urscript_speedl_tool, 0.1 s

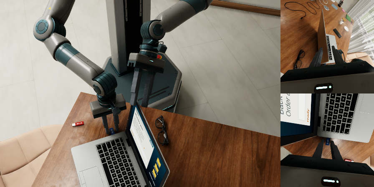R -122 1129 737, 3 100 -8, -94 0 -34, 29. L -9 914 704, -19 63 -75, -78 -57 -28, 40. Camera 1901, 0 77 63, 100 1 0

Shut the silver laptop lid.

speedl(in_tool([0.007, -0.001, -0.160, 0.00, 0.00, 0.00]), a=5) # right
rq_move(204) # right
speedl(in_tool([0.111, -0.038, -0.131, 0.00, 0.00, 0.00]), a=5) # left
rq_move(143) # left
